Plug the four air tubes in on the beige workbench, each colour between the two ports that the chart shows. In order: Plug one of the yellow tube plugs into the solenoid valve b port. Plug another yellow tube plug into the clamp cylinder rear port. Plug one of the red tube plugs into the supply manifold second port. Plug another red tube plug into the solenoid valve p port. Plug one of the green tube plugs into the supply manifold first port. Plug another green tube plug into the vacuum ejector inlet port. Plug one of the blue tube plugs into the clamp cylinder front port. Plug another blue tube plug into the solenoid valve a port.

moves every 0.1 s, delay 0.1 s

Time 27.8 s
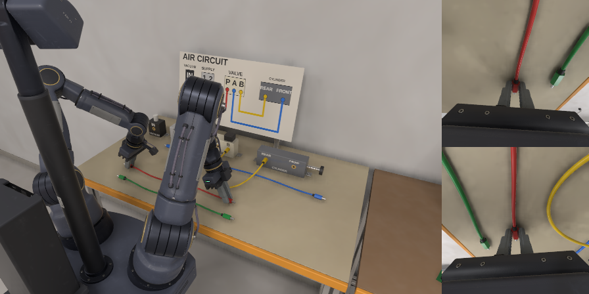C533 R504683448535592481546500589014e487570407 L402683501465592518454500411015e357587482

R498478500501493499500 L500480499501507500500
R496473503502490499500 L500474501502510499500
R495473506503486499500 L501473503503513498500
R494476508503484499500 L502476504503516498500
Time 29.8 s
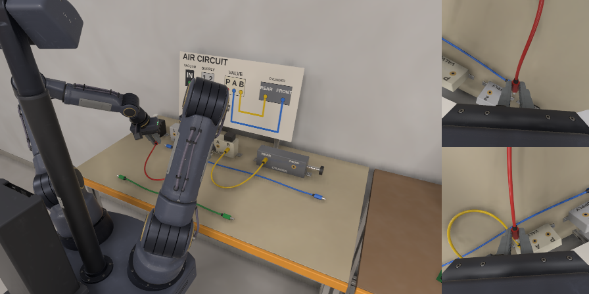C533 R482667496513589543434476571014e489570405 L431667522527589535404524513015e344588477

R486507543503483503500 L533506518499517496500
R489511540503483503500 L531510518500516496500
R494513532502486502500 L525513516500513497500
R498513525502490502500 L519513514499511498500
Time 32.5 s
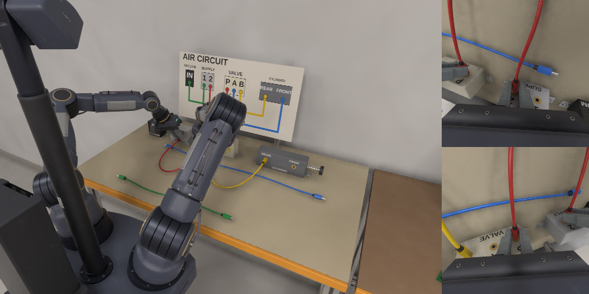C533 R480675526492587548416469544014e501590429 L451674541543588521416531544015e355613499

R504500508 L504499507
R505500509e503506505 L505499508
R506500510e503506505 L505499510
R505500509e502505504 L505499509
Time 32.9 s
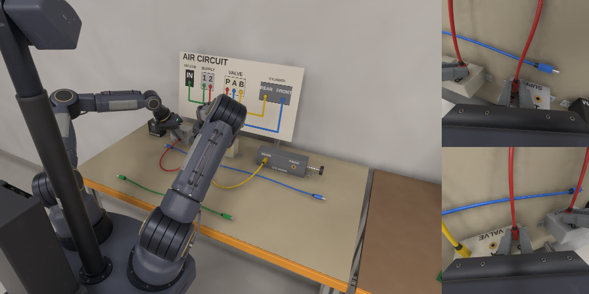C533 R481675527492588547416469544014e502591430 L452674543543588520415531543015e356614500

L505499509
hold
hold
R503499506 L503499505
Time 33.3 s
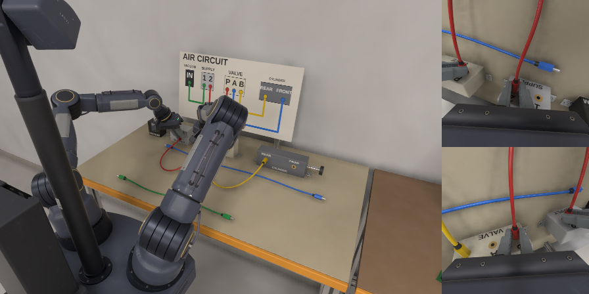C533 R481675527492588547416469544014e502592431 L452674543542589519415531543015e357614501

R502500502 L501500502
R500499500 L500499499
R499499498 L499499497
hold
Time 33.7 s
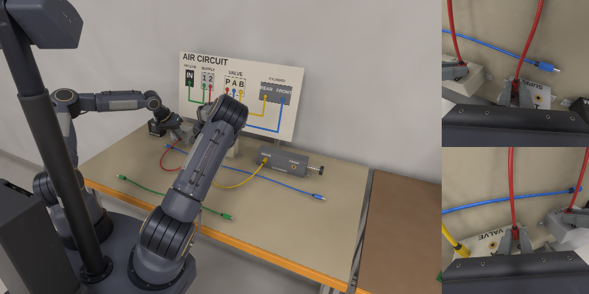C533 R481675527492588548416469544014e502591430 L452674543543588521416531543015e356613500

R500499498
hold
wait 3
R500499498500500500514 L499499498500501500514
R500499499 L500499499
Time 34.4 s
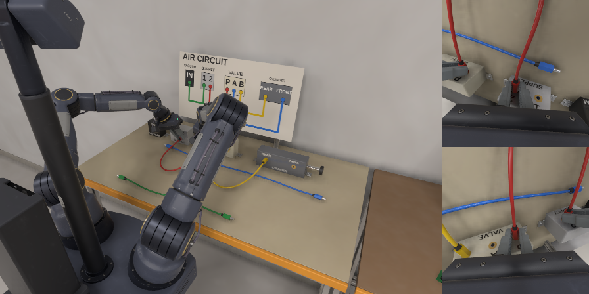C533 R481675527493587548416468544014e502590429 L452675543544587521416531544015e355613500

hold
hold
hold
L500499499
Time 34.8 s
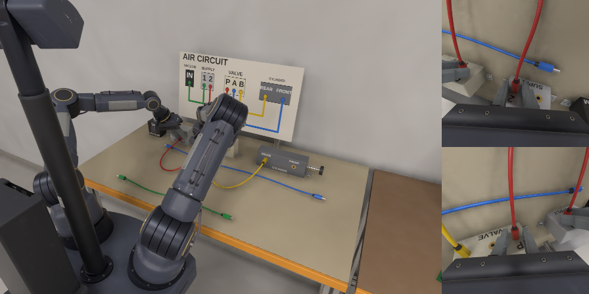C533 R481675527493587548416469544028e502590429 L452675543544587521416531544029e355613500

hold
hold
R501493495500501500500 L497493497500499500500
R502486491499503500500 L493486495500497501500e495494496
R502480484499505499500 L488481491500495501500
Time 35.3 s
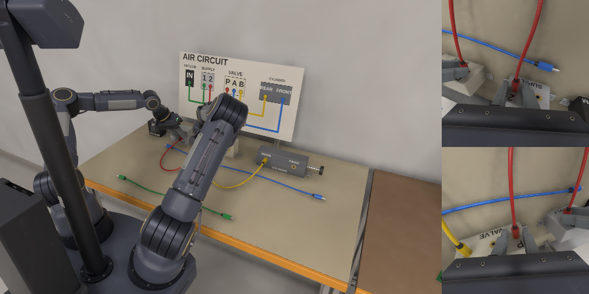C533 R481673526493587548416469545028e502590429 L451673542543588521415531543029e355612499

R503480478499507499500 L485481488500493502500
R505483472498510499500 L484483484499490503500
R507488466497513499500 L483488479499486503500
R506494463496516499500 L482494476499484503500
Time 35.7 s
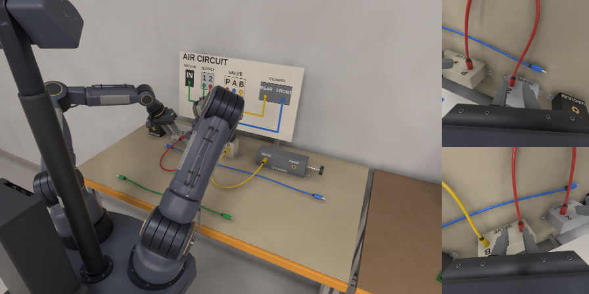C533 R483665514502589546424472558028e497579418 L444665536536589527409528529029e350601492

R506498462496517499500 L482498474499483504500
R507500460496518499500 L482500473499482504500e501478482
R507501460496518499500 L483500473499482504500e502481484
R506501461496518499500 L482500473498482504500e504482484
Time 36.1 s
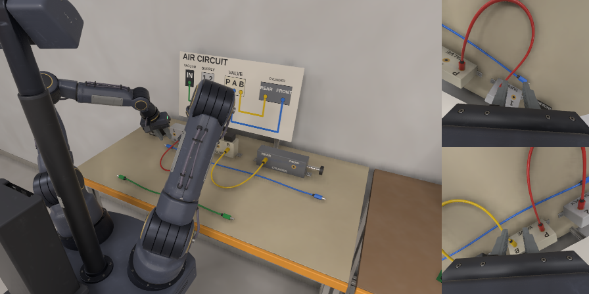C533 R486665500513591540439476576028e493574411 L437665526525591533403524507029e350592485

R506500460496518499500 L482500472498482504500e505483484
R506500459495518498500 L482500472499482504500e505484485
R506500459495518498500 L482500472499482504500e506486486
R506500459496518499500 L482500471498482504500e506488487
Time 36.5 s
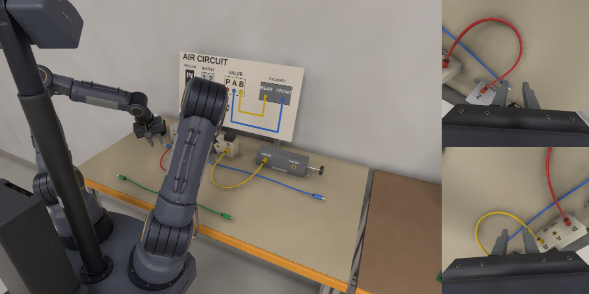C533 R488665483524593529462482590028e489569402 L429665514510593536404519480029e352585477

R506500459496518499500 L482499471498482505500e506489488
R506500459496518499500 L482499471499482505500e506490489
R505500460496518499500 L482500472499482504500e505492490
R505501460495518499500 L482500472499482504500e504493491
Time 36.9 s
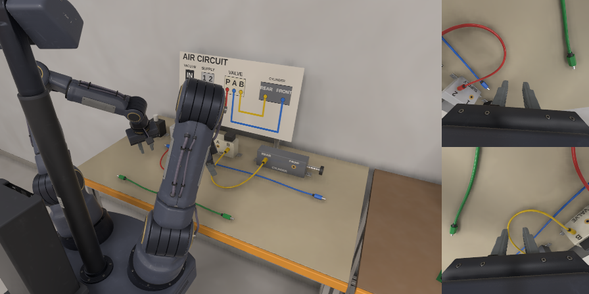C533 R491665465532593516487487598028e487566394 L422665502495594535412512454029e354579471

R504501458495518499500 L482500471498482504500e504493492
R504500459496518499500 L482500471498482504500e504494493
R505500460496518498500 L482500471499482504500e504495494
R505502460495518498500 L482501472499482504500
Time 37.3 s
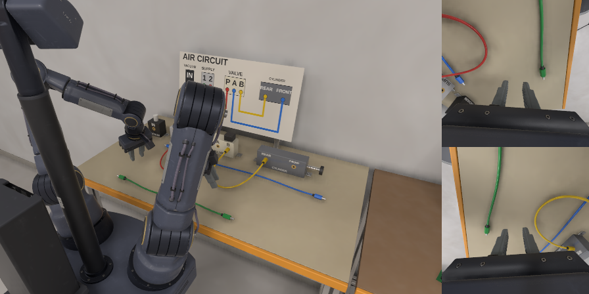C533 R493666446536593500517494598028e488565384 L413666488479593529429506429029e356575467

R505504463496518499500 L483503474499482504500
R506507469496516499500 L484507480499484504500
R506511475496514499500 L486511486499486504500
R505512485498510500500 L489512493499490502500
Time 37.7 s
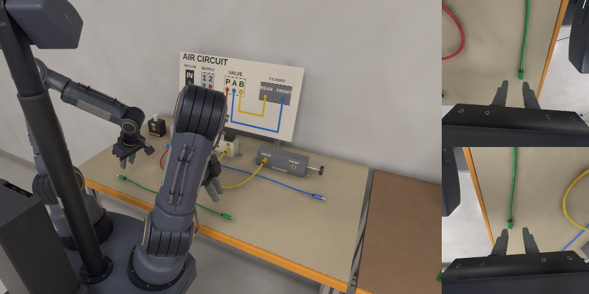C533 R496668434536592487538498592028e488565381 L407668480469592522446502416029e357575466

R504511491499507500500 L492511497499493501500
R502506495 L496506499499496501500
hold
R500499499500500500500
